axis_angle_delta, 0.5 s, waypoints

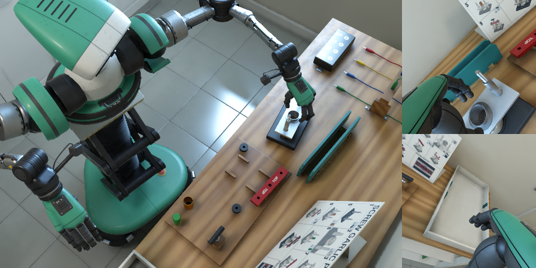R 457 -298 1168, 0 0 -100, 100 0 0, 96, tips 15 -12 123, 21 106 124, 4 106 125, -13 107 122, -28 104 102. L 519 467 987, 0 0 -100, -100 -1 0, 54, tips 15 -12 125, 24 -81 126, 6 -81 125, -10 -40 65, -21 -39 60. Base. Camera 935 -289 2223, -39 32 -86, 65 76 -2

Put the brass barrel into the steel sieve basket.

right position: 0.0 0.0 0.0
left position: -0.1 -5.4 8.3; rotation: -0.05 0.81 -0.59 0.1; thumb: 0.0 0.0 0.0; index: 0.0 0.0 0.0; middle: 0.0 0.0 0.0; ring: 0.0 0.0 0.1; little: 0.0 -0.1 -0.1
base: 0.0 0.0 0.0
